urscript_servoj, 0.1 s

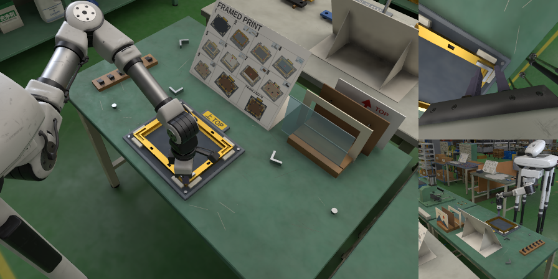R joints -25 104 110 133 93 66 -44, 516 -207 54, 0 0 -100, -88 -47 0, 28. Torso joints 672. Base. Camera 91 -531 931, 52 30 -80, 51 -86 1
servoj([-0.4360, 1.8092, 1.9220, 2.3182, 1.6287, 1.1502, -0.7719])
rq_move(190)
set_torso([0.672])
set_base([0.000, 0.000, 0.0000])

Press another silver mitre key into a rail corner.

servoj([-0.4105, 1.8264, 1.8640, 2.2434, 1.5440, 1.1825, -0.8982])
rq_move(171)
set_base([0.000, 0.000, -0.0001])
